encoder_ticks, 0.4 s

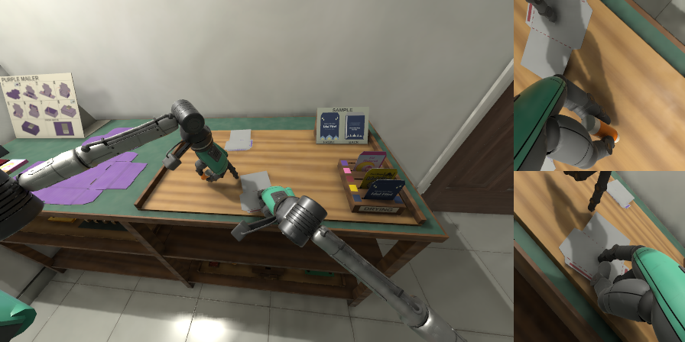R joints 47 13 -60 111 9 -75 37, 477 112 765, 16 10 -98, 84 51 19, 0, tips 32 78 94, 29 110 121, 5 40 64, -10 37 58, -22 37 55. L joints 80 64 -67 105 72 -84 -51, 532 333 818, 17 62 -77, -16 79 60, 12, tips 16 -32 124, 21 -59 127, 4 -58 126, -20 -138 105, -20 -37 55. Torso joints 158. Base. Head 18 29. Camera 190 28 1204, 69 27 -67, 30 -95 -7
2578,2193,1365,3310,2147,1195,2472,0,32,78,94,29,110,121,5,40,64,-10,37,58,-22,37,55,2960,2782,1285,3239,2863,1091,1470,12,16,-32,124,21,-59,127,4,-58,126,-20,-138,105,-20,-37,55,158,0,0,2048,2254,2381

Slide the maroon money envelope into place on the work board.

2579,2192,1365,3307,2151,1192,2471,0,32,78,94,29,109,122,5,40,64,-10,37,58,-22,37,55,2960,2747,1279,3223,2842,1092,1485,0,17,-43,121,21,-51,124,4,-53,123,-20,-139,104,-20,-37,55,158,0,0,2048,2253,2381
